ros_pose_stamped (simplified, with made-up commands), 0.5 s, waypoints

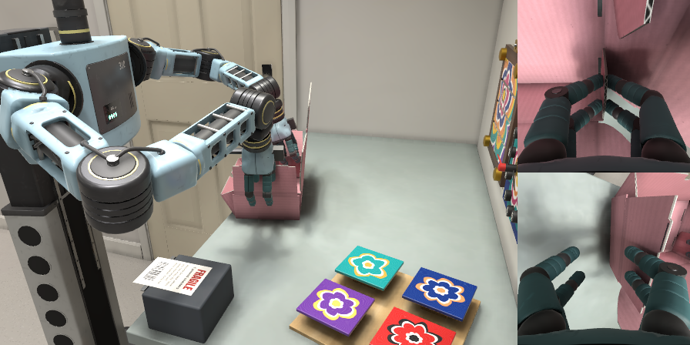R 440 -41 118, 0 37 -93, 1 93 37, 54, tips 19 -37 131, 19 33 131, -19 37 131, -19 -34 131. L 489 267 59, 32 6 -95, -1 100 6, 0, tips 19 7 128, 19 -6 129, -19 -7 129, -19 6 128. Base. Camera 550 -852 517, -13 91 -40, 99 12 -5
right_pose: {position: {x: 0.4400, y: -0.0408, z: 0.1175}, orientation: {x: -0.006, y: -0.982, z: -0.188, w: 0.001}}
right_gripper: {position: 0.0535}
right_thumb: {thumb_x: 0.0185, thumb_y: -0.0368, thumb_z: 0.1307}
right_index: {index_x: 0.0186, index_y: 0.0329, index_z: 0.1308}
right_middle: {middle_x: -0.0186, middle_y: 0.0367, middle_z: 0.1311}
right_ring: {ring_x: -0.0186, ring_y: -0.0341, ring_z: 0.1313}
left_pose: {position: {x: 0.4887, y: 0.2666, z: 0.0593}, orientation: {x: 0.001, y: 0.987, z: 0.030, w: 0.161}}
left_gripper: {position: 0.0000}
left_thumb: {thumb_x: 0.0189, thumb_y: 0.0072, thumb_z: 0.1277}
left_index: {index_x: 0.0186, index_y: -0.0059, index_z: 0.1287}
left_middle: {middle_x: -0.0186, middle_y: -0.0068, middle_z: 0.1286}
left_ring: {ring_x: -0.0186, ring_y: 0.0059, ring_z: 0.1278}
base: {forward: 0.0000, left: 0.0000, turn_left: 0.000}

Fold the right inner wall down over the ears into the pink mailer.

right_pose: {position: {x: 0.4407, y: -0.0213, z: 0.1133}, orientation: {x: -0.010, y: -0.972, z: -0.235, w: -0.002}}
right_gripper: {position: 0.0695}
right_thumb: {thumb_x: 0.0185, thumb_y: -0.0428, thumb_z: 0.1287}
right_index: {index_x: 0.0186, index_y: 0.0429, index_z: 0.1288}
right_middle: {middle_x: -0.0186, middle_y: 0.0499, middle_z: 0.1267}
right_ring: {ring_x: -0.0186, ring_y: -0.0431, ring_z: 0.1293}
left_pose: {position: {x: 0.4889, y: 0.2668, z: 0.0578}, orientation: {x: 0.002, y: 0.987, z: 0.030, w: 0.159}}
left_thumb: {thumb_x: 0.0188, thumb_y: -0.0081, thumb_z: 0.1190}
left_index: {index_x: 0.0186, index_y: 0.0175, index_z: 0.1143}
left_middle: {middle_x: -0.0186, middle_y: 0.0213, middle_z: 0.1095}
left_ring: {ring_x: -0.0186, ring_y: -0.0210, ring_z: 0.1089}
